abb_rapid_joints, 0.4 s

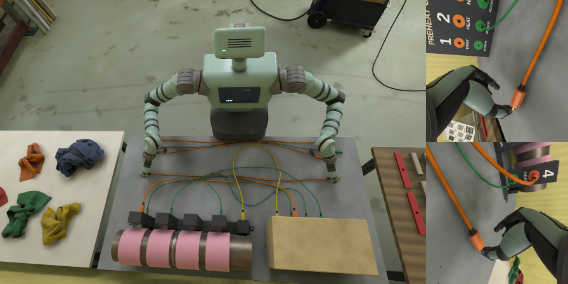R joints -10 52 6 120 39 -83 34, 377 -501 901, 0 -53 -85, 100 0 0, 24, tips 13 14 104, 13 65 106, 5 36 62. L joints -9 54 0 123 38 -87 41, 377 472 900, 0 53 -85, -100 1 0, 24, tips 13 -14 104, 13 -65 105, 6 -36 62. Torso joints 294. Base. Camera 768 2 2059, -44 -11 -89, -6 99 -9
T_ROB_R: MoveAbsJ [-10.2,52.1,6.1,119.9,38.9,-83.0,34.1], vmax, fine, tool0;
T_ROB_R: g_MoveTo 23.6;
T_ROB_R: Set_thumb [13.0,14.3,104.4];
T_ROB_R: Set_index [12.8,64.6,105.7];
T_ROB_R: Set_middle [5.0,36.4,62.3];
T_ROB_L: MoveAbsJ [-8.8,54.3,0.4,123.2,38.2,-87.0,41.4], vmax, fine, tool0;
T_ROB_L: g_MoveTo 24.1;
T_ROB_L: Set_thumb [12.5,-13.9,104.4];
T_ROB_L: Set_index [12.8,-64.9,105.0];
T_ROB_L: Set_middle [5.6,-36.4,62.1];
Set_torso [294.4];
Set_base [0.0,0.0,0.0];

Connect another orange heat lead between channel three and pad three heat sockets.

T_ROB_R: MoveAbsJ [-9.9,51.4,5.7,119.6,38.1,-83.7,34.9], vmax, fine, tool0;
T_ROB_R: g_MoveTo 23.8;
T_ROB_R: Set_thumb [12.8,14.7,104.3];
T_ROB_R: Set_index [12.7,64.6,105.7];
T_ROB_R: Set_middle [5.0,36.4,62.5];
T_ROB_L: MoveAbsJ [-8.3,53.6,-0.1,123.1,37.3,-88.2,42.3], vmax, fine, tool0;
T_ROB_L: g_MoveTo 24.4;
T_ROB_L: Set_thumb [12.6,-13.8,104.4];
T_ROB_L: Set_index [12.9,-65.0,105.0];
T_ROB_L: Set_middle [5.6,-36.4,62.2];
Set_base [0.2,0.0,0.0];
